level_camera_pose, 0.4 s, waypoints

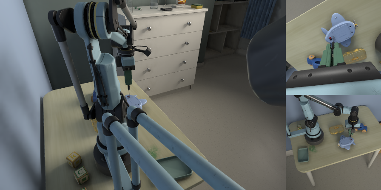R -69 381 705, 0 100 0, 22 0 -98, 9. Camera 526, -1 54 84, 100 1 0
R483595426500600500522500402009

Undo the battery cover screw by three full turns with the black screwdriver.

R483595426500600500437500422004
